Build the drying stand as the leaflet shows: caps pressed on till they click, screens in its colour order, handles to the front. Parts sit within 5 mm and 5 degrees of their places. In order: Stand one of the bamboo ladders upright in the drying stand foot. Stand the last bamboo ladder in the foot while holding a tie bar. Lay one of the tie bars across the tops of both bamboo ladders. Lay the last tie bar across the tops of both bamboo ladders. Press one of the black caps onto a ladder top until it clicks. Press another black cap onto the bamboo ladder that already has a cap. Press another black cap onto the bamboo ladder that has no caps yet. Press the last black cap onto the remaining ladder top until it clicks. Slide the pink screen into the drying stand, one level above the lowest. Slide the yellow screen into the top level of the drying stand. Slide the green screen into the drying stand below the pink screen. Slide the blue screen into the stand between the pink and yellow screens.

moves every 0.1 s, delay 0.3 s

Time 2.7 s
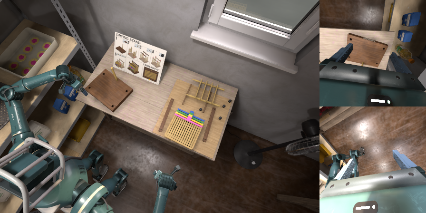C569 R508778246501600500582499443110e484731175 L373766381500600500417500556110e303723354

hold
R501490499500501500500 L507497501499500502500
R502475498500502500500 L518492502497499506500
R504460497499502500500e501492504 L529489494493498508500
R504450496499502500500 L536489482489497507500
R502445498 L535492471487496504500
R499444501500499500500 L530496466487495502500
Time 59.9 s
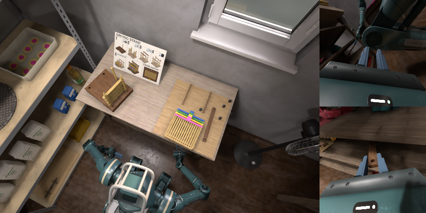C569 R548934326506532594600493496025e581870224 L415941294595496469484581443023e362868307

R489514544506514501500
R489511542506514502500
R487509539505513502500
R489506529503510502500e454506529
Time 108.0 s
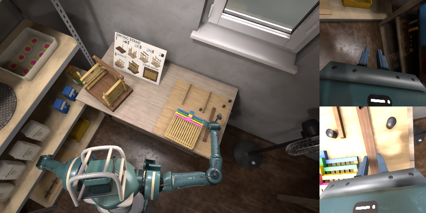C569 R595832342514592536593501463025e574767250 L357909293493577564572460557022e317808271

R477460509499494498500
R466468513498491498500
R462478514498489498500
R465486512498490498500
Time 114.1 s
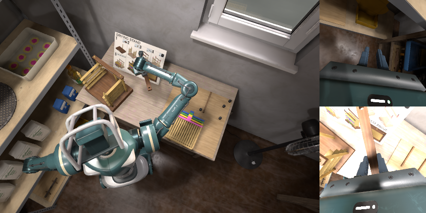C569 R471763412504594534595486529025e536717360 L344884300471577557547460578022e314782266

R442494495499490500500e455489516
R441494494500489500500e454491513
R441494493500489501500e455493510
R442494492500489501500e456496508
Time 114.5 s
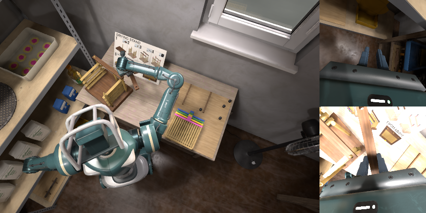C569 R447760410501594533589484542025e517711369 L344884300471577557547460579022e314782266

R442492490499488503500e457497505
R441493488499487504500e459499503
R441492485499486505500e461502502
R442492483499486506500e464502500
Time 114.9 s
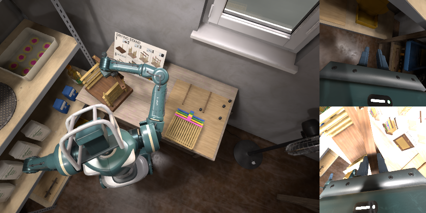C569 R425758407496595532583485554025e502709372 L344884300471577557547460579022e314782266

R444493481498486509500e469503499
R448497480498486510500
R464508485499490507500
R481517492499494504500
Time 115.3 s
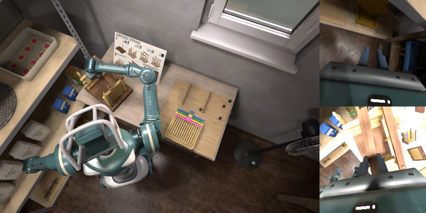C569 R401755401483594528571492570025e485709372 L344884300471577557547460579022e314782266

R494516497
R499508499500499501500
R500502500
hold
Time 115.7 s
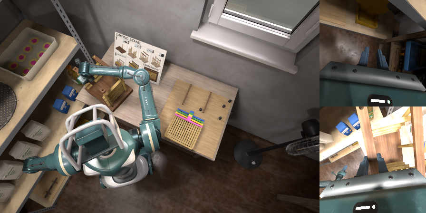C569 R388759395471593523562500578025e477714373 L344884300471577557547460578022e314783266

hold
hold
R498504500499501502500
R497508501498501503500
R498510501
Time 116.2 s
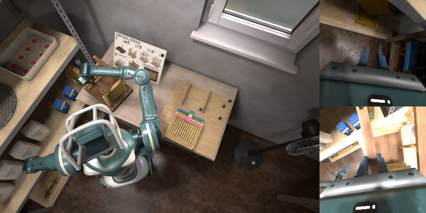C569 R388760395471593524562500578025e478714374 L344884300471577557547460578022e314783266

R499509500500500501500
R500509499
R500510500
R500513501
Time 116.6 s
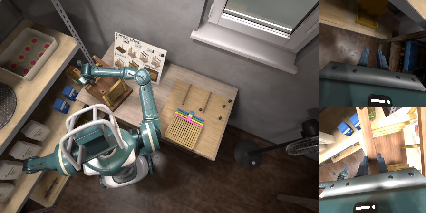C569 R387764395468592522563503578025e478717375 L344884300471577557547460578022e314783266

R500514500
R500511500
R500505500
R500502500
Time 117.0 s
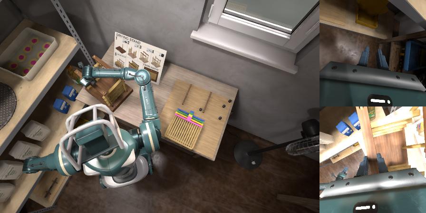C569 R387768396468592523563503578025e478718375 L344884300471577557547460578022e314783266

hold
hold
R499502500500500501516
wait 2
R500500500500500500500
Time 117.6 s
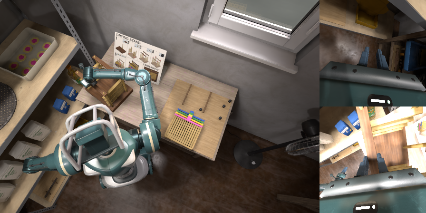C569 R387770396468592523563502578025e478720376 L344884299471577557547460578022e314783266

hold
hold
hold
hold
R506485496e506489497
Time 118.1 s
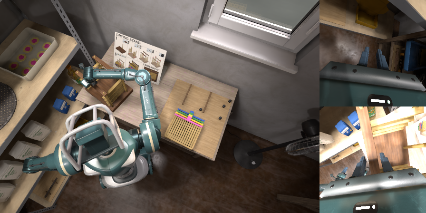C569 R387770396468592522563503578041e478720376 L344884300471577557547460578022e314783266

R514472494500501500500e513481495
R530469498503507499500
R543477504505512497500
R552485509507516496500
R556490511507517495500
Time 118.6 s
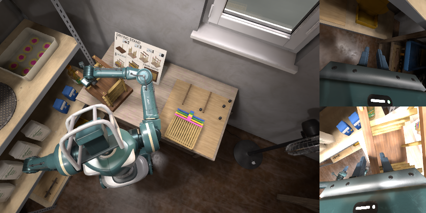C569 R393762394469592525566502575041e484714374 L344884299471577557547460578022e314783266

R559494511507518495500e538486490
R559496511507518496500e537488489
R560497510507518496500e538492488
R559498509507517496500e537496488
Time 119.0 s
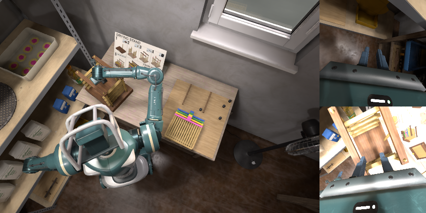C569 R412757397480590538579492561041e496709372 L344884300471577557547460578022e314783266

R560499508507517496500e536499487
R560500507507517497500e536502487
R560502506506517497500e537505486
R560504506506516497500e536508485
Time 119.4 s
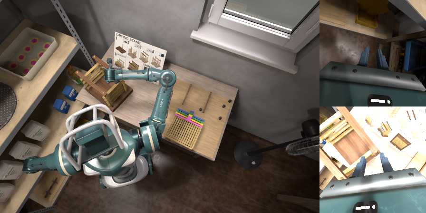C569 R440756402498586551592482535041e515706366 L344884300471577557547460578022e314783266

R559506505506515497500e536511484
R558506504506514498500e537514482
R558508503505514498500e536518481
R558509503505514498500e535521480
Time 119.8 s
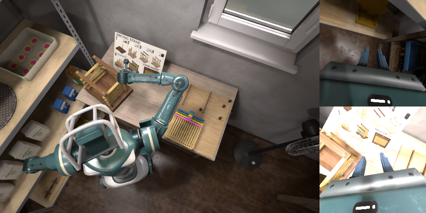C569 R465758404513581558597477511041e531709360 L344884300471577557547460578022e314783266

R558511502505514499500e535526478
R558512501505513499500e534528475
R557515500505512499500e533531472
R556516500505511500500e530534469
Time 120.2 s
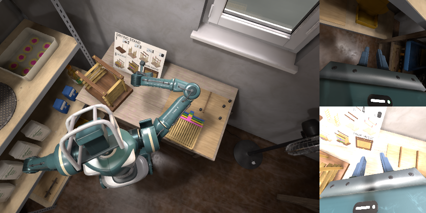C569 R489762406526576559596475489041e546718351 L344884300471577557547460578022e314782266

R555517499504511500500
R554518498504511500500
R554519496504511500500
R554519495504511501500
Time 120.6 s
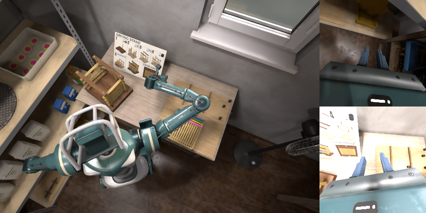C569 R513768406536572559593477472041e559732338 L344884300471577557547460578022e314783266

R555519494504511501500
R554520492503512501500
R553520490503512502500
R553521488504513502500
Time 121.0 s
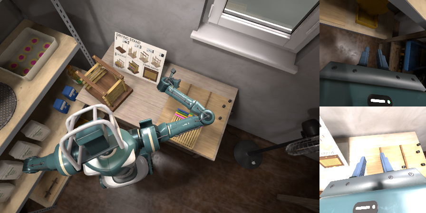C569 R533775404543570557588479458041e565745327 L344884300471577557547460578022e314783266

R553521487504513502500
R552521485503513502500
R550521483503513503500e496517471
R550522481503514503500e495516473
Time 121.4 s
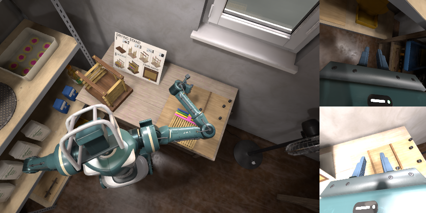C569 R555784400551568552580484442041e567757311 L344884300471577557547460578022e314783266

R549523480502514503500e494516476
R548524478502514503500
R547523477502514504500
R547523474502515504500
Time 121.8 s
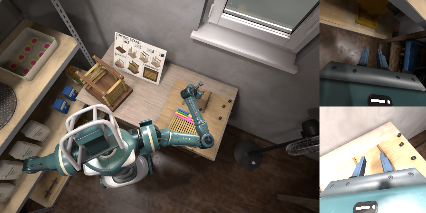C569 R577793392558569544568490427041e566764298 L344884300471577557547460578022e314783266

R545523473502515504500e494510486
R545525472502515505500e493512488
R543528477502513504500e495510494
R540529485501510503500e498506501
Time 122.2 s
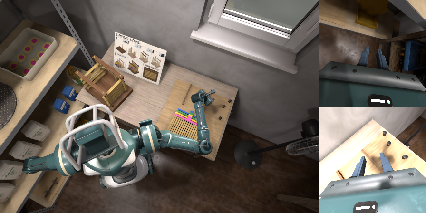C569 R599804381562572532549496413041e563769289 L344884300471577557547460578022e314783266

R531527494
R521521501500502501500
R511512503
R505505502
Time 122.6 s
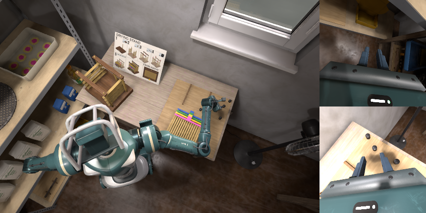C569 R615816374562574524536500407041e562773288 L344884299471577557547460578022e314783266

R501501501
hold
R500500501
hold
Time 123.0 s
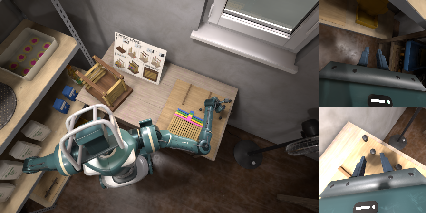C569 R618820375562575524536500407041e562772290 L344884300471577557547460578022e314783266

R501501501
R506508502501500500500
R511516504502501500500
R514520505
R515519505
R514516505
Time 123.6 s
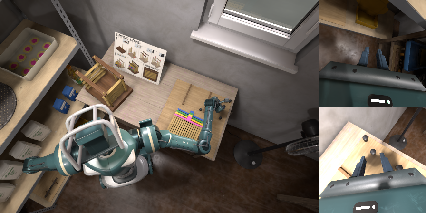C569 R620822375562574524536501407041e562773292 L344884300471577557547460578022e314783266

R512513504
R507508503
hold
hold
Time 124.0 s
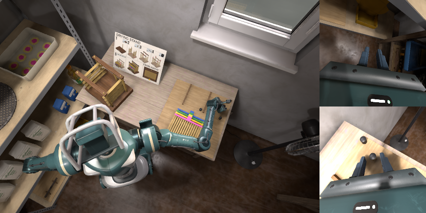C569 R626829377562574524535501406041e563773297 L344884300471577557547460578022e314783266

R500500499500500500460
hold
hold
hold
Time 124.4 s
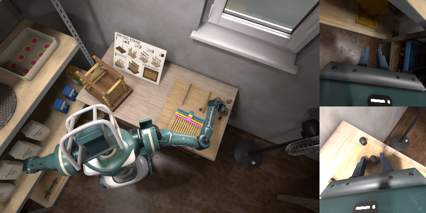C569 R627831378562574524535502406040e563773298 L344884300471577557547460578022e314783266

hold
hold
hold
hold
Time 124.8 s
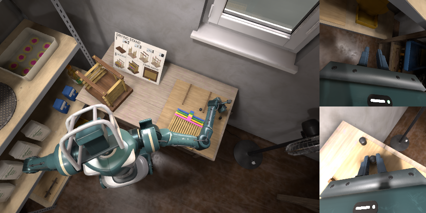C569 R627831378562574524535501406020e563773298 L344884300471577557547460578022e314783266

hold
hold
R499501500
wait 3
R499484500e499500495
R495468501500499500500
R484457507500497500500
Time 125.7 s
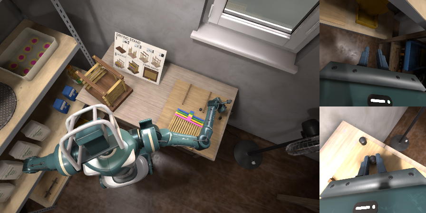C569 R627831378563574524535501406020e563773298 L344884300471577557547460578022e314783266

R472459512500494500500
R460467518500491500500
R452477520500489500500e500499497
R448483521500489500500
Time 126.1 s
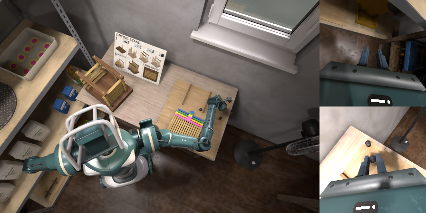C569 R621816380561574527539502408020e563771294 L344884300471577557547460578022e314782266

R447484521500489500500
R447484521499488500500
R447484521499488500500e503495511
R447484521500489500500e503495515
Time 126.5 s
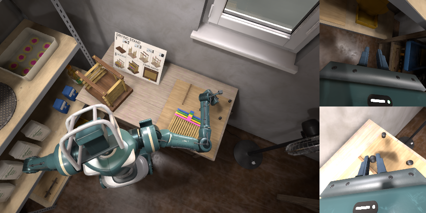C569 R603808387558574535551501414020e563770293 L344884300471577557547460578022e314783266

R447484521500489500500e504492518
R447484521500488500500
R447484521500488501500e506478523
R446484520499489501500e506471528
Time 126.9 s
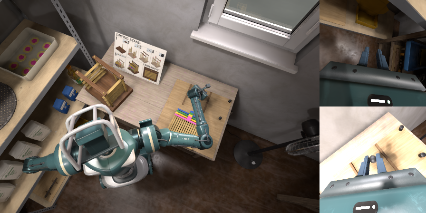C569 R578800397551574545566500425020e565766300 L344884299471577557547460578022e314783266

R446485520499489500500e504469532
R446486520500488500500e501470533
R446486520500488500500
R446486520500488501500
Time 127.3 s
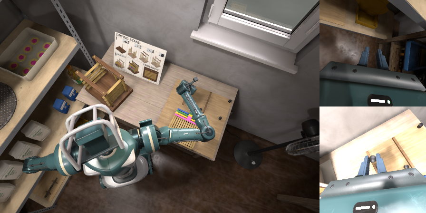C569 R555793406542574552578500437020e567756311 L344884300471577557547460578022e314782266

R445486520500489500500
R445486519500489500500
R446486519500488500500
R446487519500488500500
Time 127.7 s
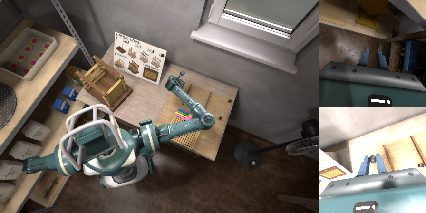C569 R533787414533574559587500451020e565745327 L344884300471577557547460578022e314783266

R445487519500489500500
R444487519500489500500e474475537
R445488519500488501500e472476533
R446488518500488501500
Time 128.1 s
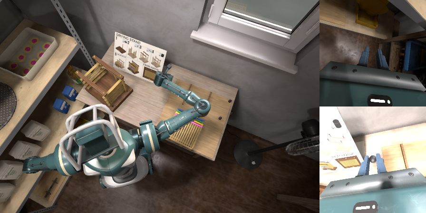C569 R510782422524574563594500465020e557736343 L344884299471577557547460578022e314783266

R445488518500488500500
R444488518500489500500
R444489518500489500500e464485526
R444490517500488500500e462487524
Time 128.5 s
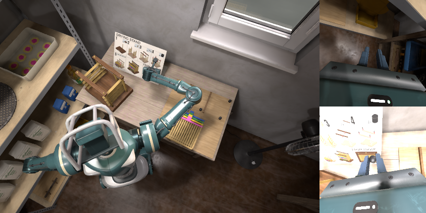C569 R486777430512574566598500482020e544727357 L344884299471577557547460578022e314783266

R444489516500488500500e462489521
R443488516500488500500e462492519
R443488515500488501500e461494517
R443488515500488501500e460495515
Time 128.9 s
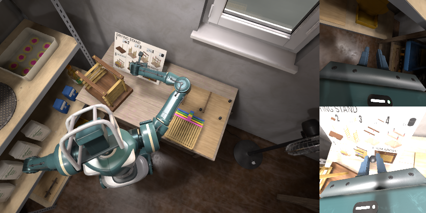C569 R466773436503574567600499496020e532722365 L344884300471577557547460578022e314782266

R444488514501487500500e460497513
R443487513501487500500e459498511
R443487512500487500500e458500509
R442486510500486500500e456501507
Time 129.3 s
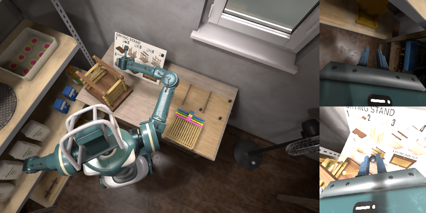C569 R439767443490574566599500515020e511719374 L344884300471577557547460578022e314782266

R443485509500486501500e458503504
R443483506501486501500e456504502
R443483504500485500500e454505499
R443482499500483500500e454505497
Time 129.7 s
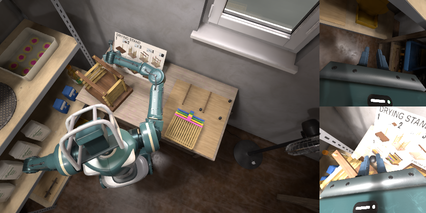C569 R415761447477575563594500534020e493720377 L344884300471577557547460578022e314783266

R448484496500484501500e458506495
R464499496501488501500e472508497
R481513498501494500500
R494515500
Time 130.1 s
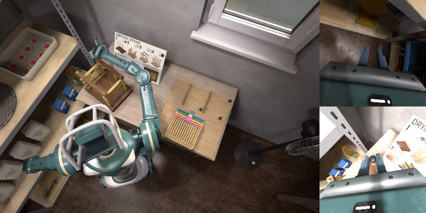C569 R392754447463575556584500555020e474722376 L344884300471577557547460578022e314782266

R497508499500499500500
hold
hold
hold
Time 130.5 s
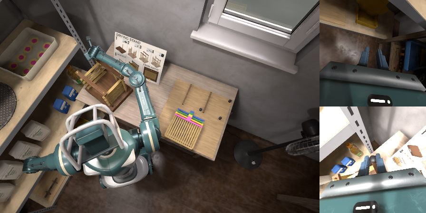C569 R387758447461574554581500559020e471725375 L344884300471577557547460578022e314783266

hold
hold
hold
R501500501
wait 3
R499504502
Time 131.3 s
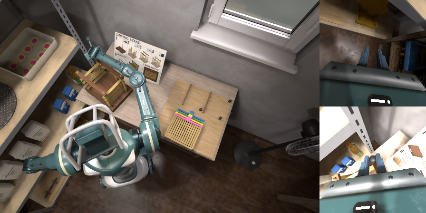C569 R387759447460574554580500559020e471725376 L344884300471577557547460578022e314783266

R499507503
R499509503
R500508501
R501509500
R501511500
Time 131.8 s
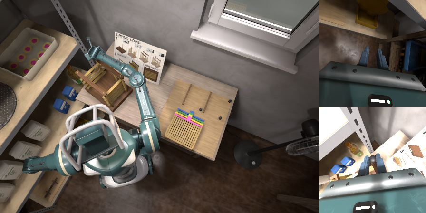C569 R387761448460574554580500559020e470726376 L344884300471577557547460578022e314783266

R500513500
R500514500
R501517500
R501522501
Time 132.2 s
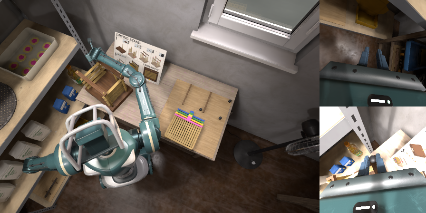C569 R387764448460574554581500559020e471728376 L344884299471577557547460578022e314782266

R501523501
hold
hold
hold
